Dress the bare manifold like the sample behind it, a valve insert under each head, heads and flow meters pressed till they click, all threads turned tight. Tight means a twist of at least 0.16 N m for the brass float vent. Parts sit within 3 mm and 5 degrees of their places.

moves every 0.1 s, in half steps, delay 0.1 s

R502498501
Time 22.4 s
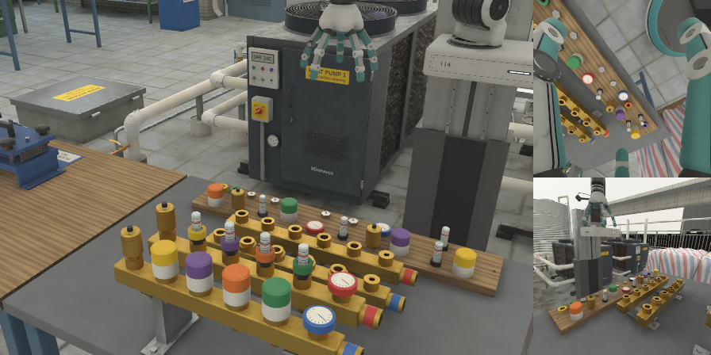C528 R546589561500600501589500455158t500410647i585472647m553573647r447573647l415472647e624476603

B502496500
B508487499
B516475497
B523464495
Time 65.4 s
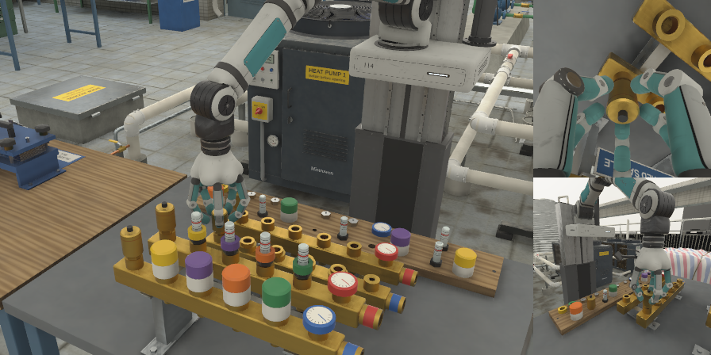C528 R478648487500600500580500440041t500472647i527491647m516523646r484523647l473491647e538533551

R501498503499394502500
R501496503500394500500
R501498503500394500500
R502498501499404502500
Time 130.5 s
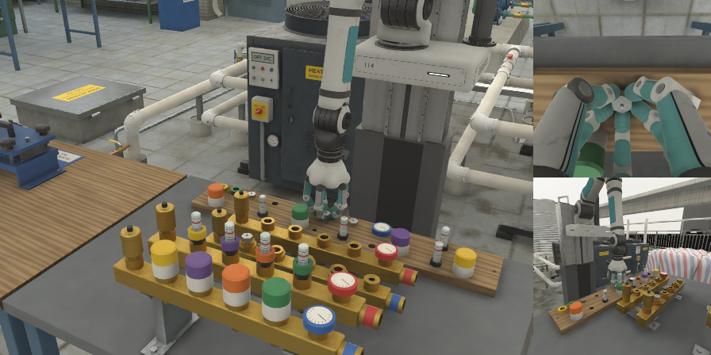C528 R540672530500600500513500401019t500482647i517494646m511514647r490514647l483494646e555509552

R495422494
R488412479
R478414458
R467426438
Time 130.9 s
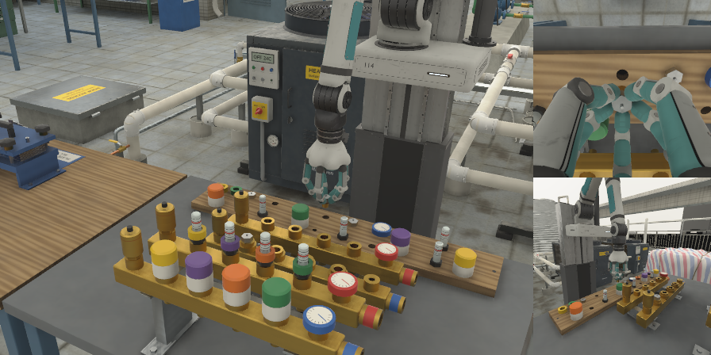C528 R539656527500600500513500401019t500482647i517494646m511514647r490514647l483494646e561498560

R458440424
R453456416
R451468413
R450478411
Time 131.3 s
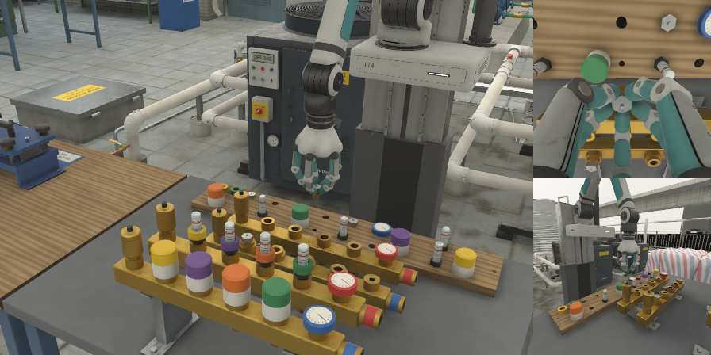C528 R529644510500600500513500401019t500482647i517494646m511514647r490514647l483494646e561499559

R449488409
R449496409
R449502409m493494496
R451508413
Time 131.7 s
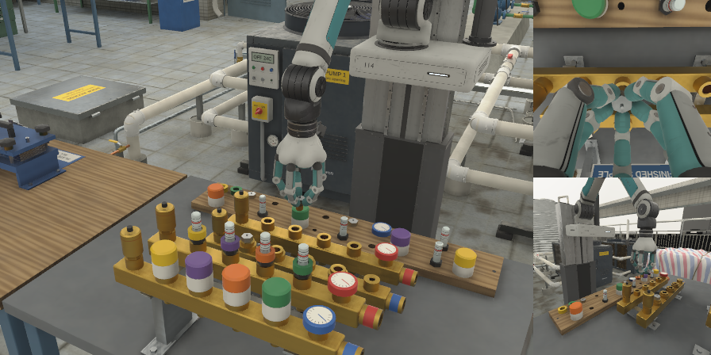C528 R518642489500600501513501401019t500482647i517494646m511514647r490514647l483494646e557510550

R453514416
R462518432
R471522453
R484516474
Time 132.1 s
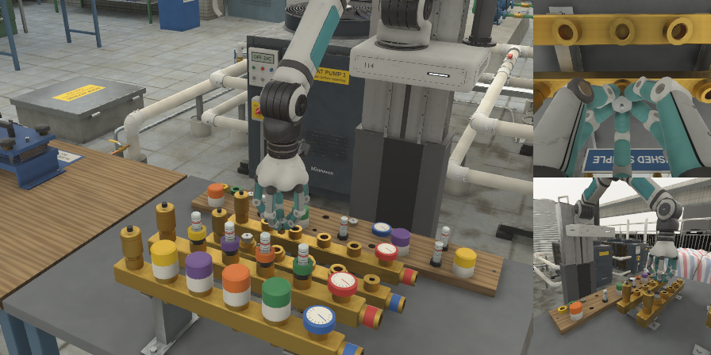C528 R509646473500600501513501401019t500482647i517494645m510514647r490514647l483494646e553525543

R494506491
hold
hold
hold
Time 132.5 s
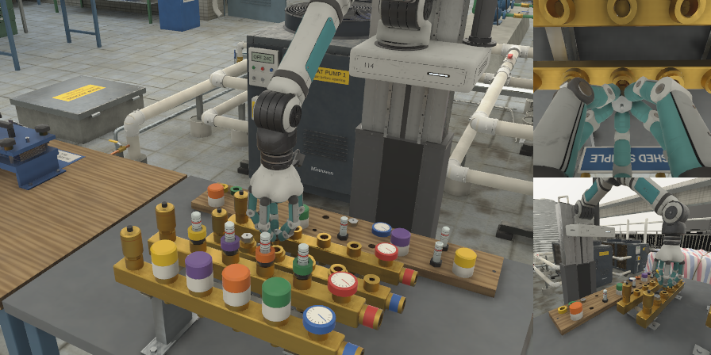C528 R508648470500600500513500401019t500482647i517494645m510514647r490514647l483494646e553527542

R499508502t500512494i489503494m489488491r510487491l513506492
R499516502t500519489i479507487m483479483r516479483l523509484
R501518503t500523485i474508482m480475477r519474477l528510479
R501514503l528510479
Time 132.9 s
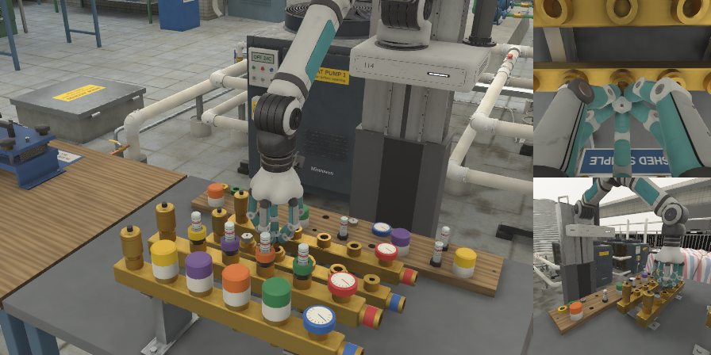C528 R508650470500600500513500401017t500484646i516495645m510513646r490514646l484495645e552529542

R501514503
R501516503i476508483r519473477
R499520504
R499522504
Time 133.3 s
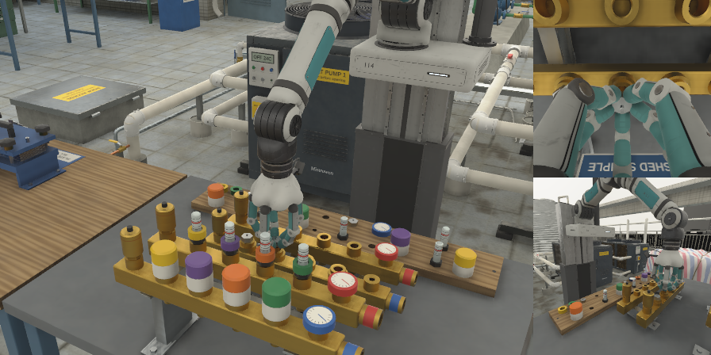C528 R508653470499600500513500401017t500484646i515495644m510513646r490514646l484495645e552531541

R501528506
R501536506
R501540506
R501540506
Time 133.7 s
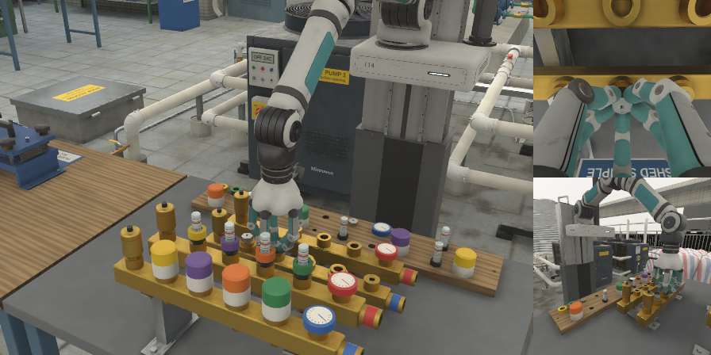C528 R508656470499600500513500401016t500484646i515495644m510513646r491514646l485495645e551534540

R501540506i475508481m481475477r518474477l527509480
hold
R501540506
hold
R501530506
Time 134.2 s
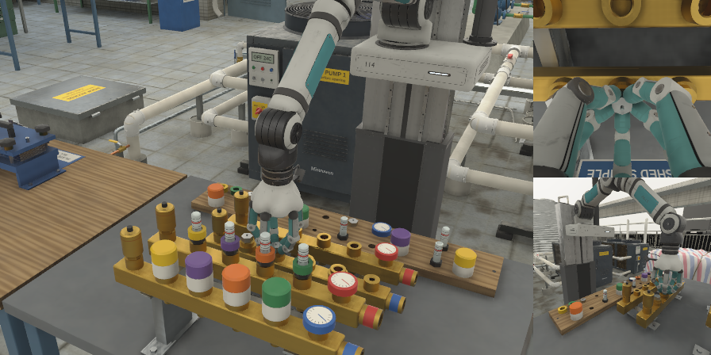C528 R508656470499600499513499401016t500484646i515495644m510512646r491513646l485494644e551534540

R501520506
R501510506
R499502504
R499500504
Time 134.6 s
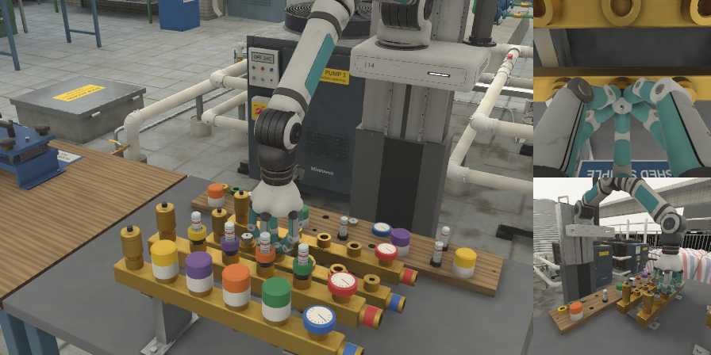C528 R508656470499600500513500401016t500484646i515495644m510512646r491513646l485494645e551533541

hold
hold
R501496503
hold
hold
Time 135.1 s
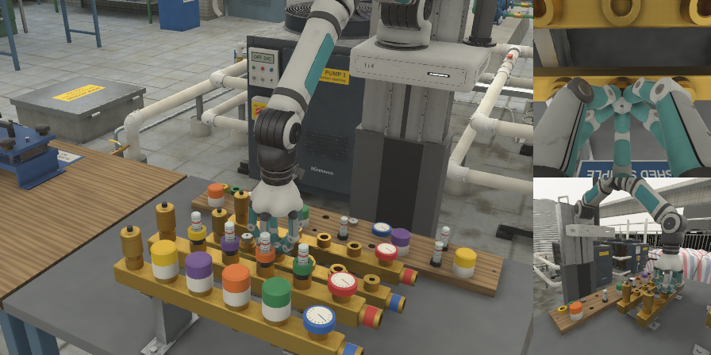C528 R508656470499600500513500401016t500484646i515495644m510512646r491513646l485494645e551533541

hold
R499500504t500514492i484505490m488484488r512484488l517506489
R499500504500498500500t500502499i497501499m498497499r502497499l503501499
Rt500499500i501500500m500501500r499500500l499500500
R499502504
Rt500499499i500500499m500500499r500500499l500500499
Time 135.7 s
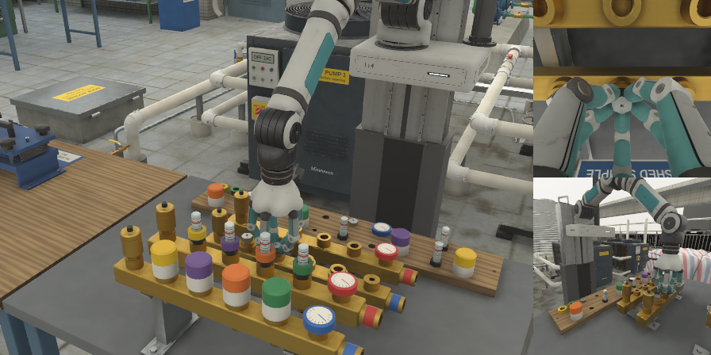C528 R508656470499600500513500401020t500482646i517494645m511514647r489515647l483494646e551533541

Ri500500499m500500499r500500499l500500499
Rt500496500i503498500m502503499r499503499l497499500
R501496503t500494501i508497501m504506500r496505500l493498501
R501476503i509497502m504507500r496506500l493498501
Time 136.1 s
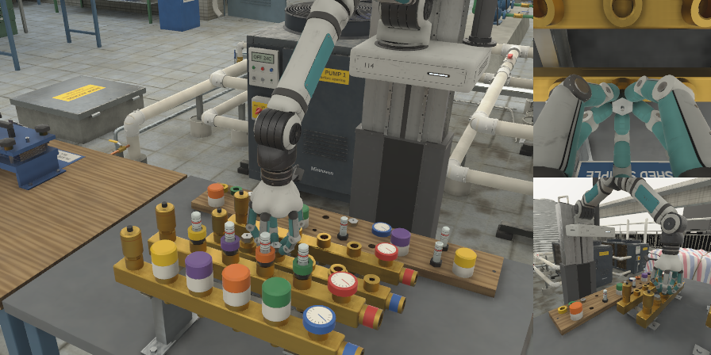C528 R508656470499600500513500401024t500480646i519494644m513515646r488517646l482493645e551533541

R503452507i506499502m502504501r497504501l496499501
R515434520500504500500t500498500i502500501r499501500
R533430537500508500500i499501501
R550446554500512500500
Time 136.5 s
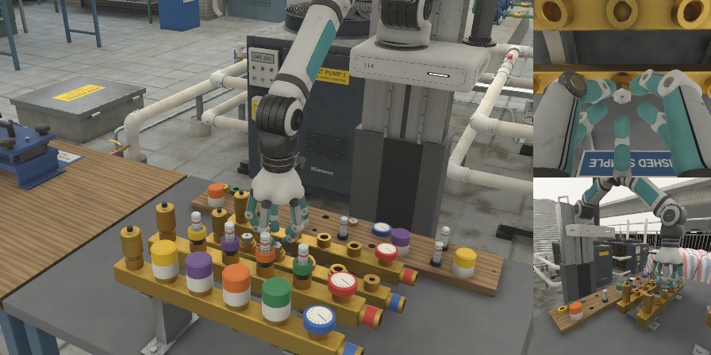C528 R510646473499600500511500401035t500475646i526492646m516521647r485521646l476492646e555520545

R561468567501514498500l499500500
R565486574501516498500i499500500
R567498576500516500500
R568508577500516500500
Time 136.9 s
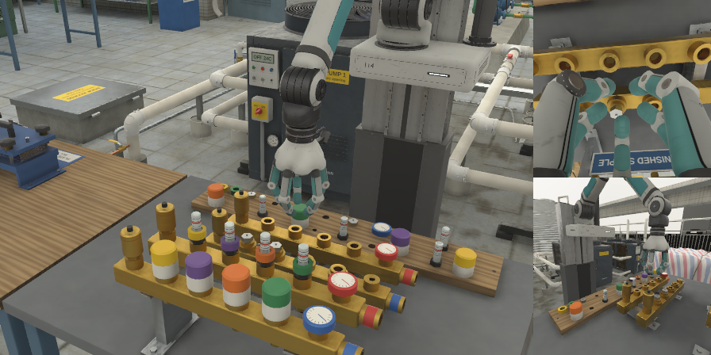C528 R523640487499600500501500400035t500475646i524492647m515520647r485521646l476492646e561505552

R568514577501516498500
R567520576501516498500
R565524574501516498500
R563528573500516500500
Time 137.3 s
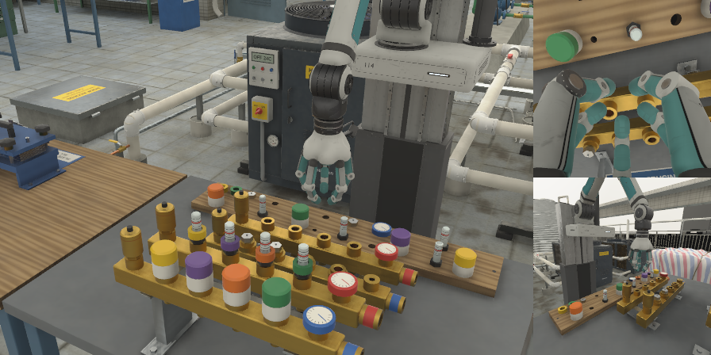C528 R538644503499600500488500401035t500475646i524492647m515520647r485521646l476492646e567498557

R563530571500514500500
R558532567501514498500
R551534560501516498500
R538532543500514500500
